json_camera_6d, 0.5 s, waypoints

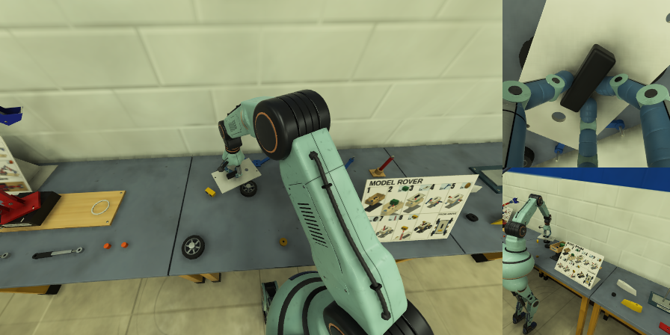R -78 20 803, -2 63 77, -52 -67 53, 22, tips 0 -23 147, 13 11 145, -14 11 145. Base. Camera 767, 0 -62 -78
{"arm": {"position": [-0.078, 0.020, 0.803], "rotation": [-0.853, 0.391, -0.345, -0.521, -0.666, 0.533], "gripper": 0.022, "thumb": [0.000, -0.023, 0.147], "index": [0.013, 0.011, 0.145], "middle": [-0.014, 0.011, 0.145]}, "base": [0.000, 0.000, 0.000]}

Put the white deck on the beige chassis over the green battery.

{"arm": {"position": [-0.002, 0.003, 0.767], "rotation": [-0.997, -0.072, 0.018, 0.067, -0.760, 0.647], "gripper": 0.007, "thumb": [0.000, -0.013, 0.143], "index": [0.009, 0.006, 0.142], "middle": [-0.011, 0.005, 0.142]}, "base": [0.000, 0.000, 0.000]}
